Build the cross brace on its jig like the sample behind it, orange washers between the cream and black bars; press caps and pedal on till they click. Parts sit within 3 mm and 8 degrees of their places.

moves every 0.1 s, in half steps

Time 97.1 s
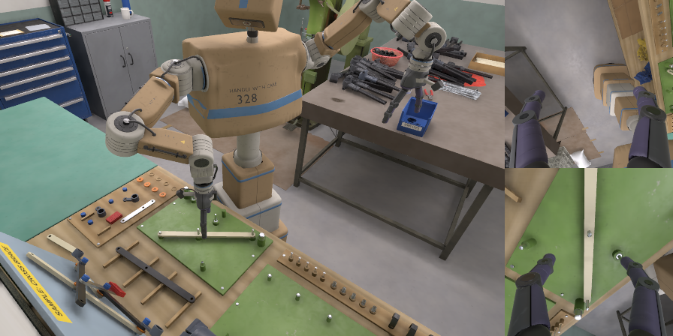C537 R464700433500600500501500600112t500435649i500563649e418607423 L620614472500600500413500450126t500575646i500426647e598544525

Rt500485496i500517496
Rt500494498
hold
Rt500499500
R499498502t500503500i500497500
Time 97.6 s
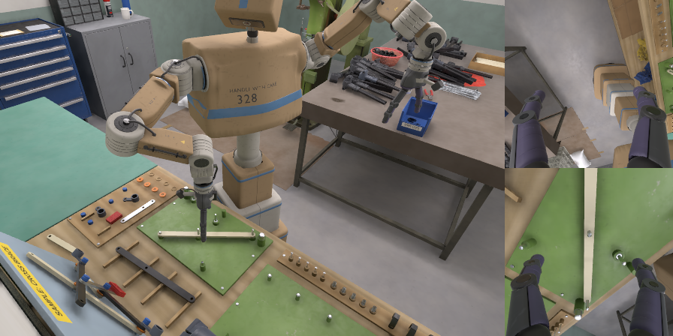C537 R464700433500600500501500600126t500425646i500573647e418607423 L620614472500600500413500450126t500575646i500426647e598544525

R491498505t500513500i500488500
R481500505500502500500
R458504507500506500500t500510499i500489499
R436508509500508500500t500507500i500489500
R414510513500510500500t500506500i500489500
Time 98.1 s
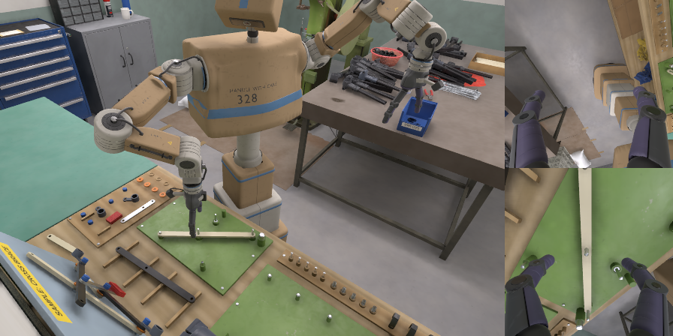C537 R453701434499600500505500600097t500442646i500555647e409607426 L620614472500600500413500450126t500575646i500426647e598544525

R400512513500512500500t500505500i500488500
R389516512500514500500t500506500i500489497
R391516510500512500500t500507500i500488493
R390514508500512500500t500508500i500487486
R391514503500514500500t500508498i500488487
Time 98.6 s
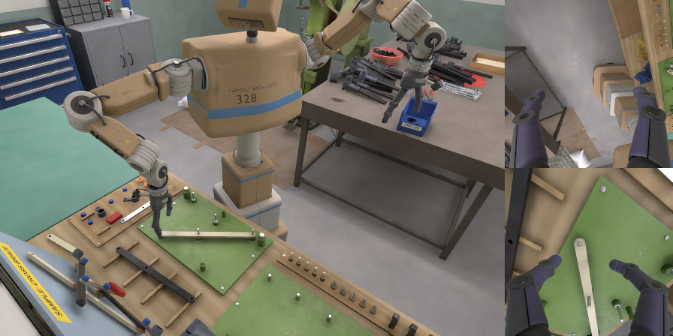C537 R424706436500600500517500599066t500452646i500534636e384603445 L620614472500600500413500450126t500575646i500426647e598544525

R390514499498514501500t500508494i500490491
R391514497498512501500t500508492i500491497
R392514492500512500500t500511489i500496499
R390514487500514500500t500512490i500496500e480488541
R391514482498514501500t500509493e485496529 Le496506493
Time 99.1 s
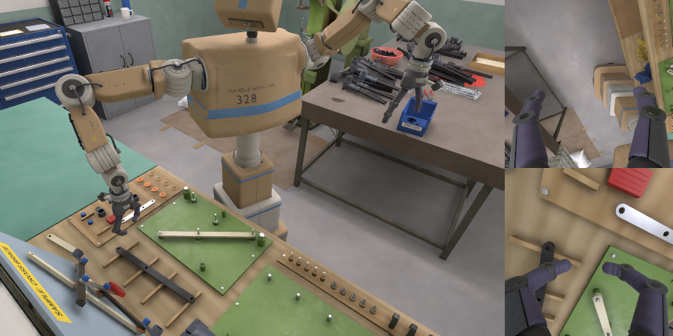C537 R394711433500600501529500596039t500470632i500525631e374598460 L620614472500600500413500450126t500575646i500426647e598545525

R393514480498514501500t500506497
R394514477498514501500t500505499
R393514474498512501500t500495503i500496499
R396514471500512500500t500502500i500499500
R398514468501514502500t500503499
